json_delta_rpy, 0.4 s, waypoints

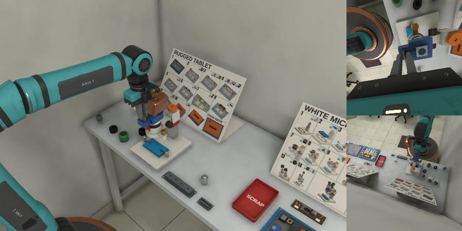R 498 30 233, 0 0 -100, 99 11 0, 12. Base. Camera 28 -745 934, 49 61 -62, 77 -64 -3

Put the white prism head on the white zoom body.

{"arm": {"position": {"x": 8.7, "y": 25.9, "z": 20.4}, "rotation": {"roll": 0.0, "pitch": 0.1, "yaw": -0.4}, "grip": 0.66}, "base": {"forward": 0.5, "left": 0.0, "turn_left": 0.0}}
